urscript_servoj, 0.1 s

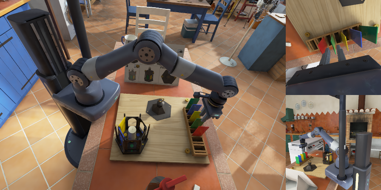R joints -13 61 41 0 78 -12, 671 148 165, 0 1 -100, -43 90 1, 24. Torso joints 483. Base. Camera 521 -353 748, -24 61 -75, 89 45 8
servoj([-0.2346, 1.0728, 0.7089, 0.0069, 1.3605, -0.2093])
rq_move(199)
set_torso([0.483])
set_base([0.000, 0.000, 0.0000])

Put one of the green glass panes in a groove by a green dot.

servoj([-0.2357, 1.0903, 0.7212, 0.0063, 1.3319, -0.2170])
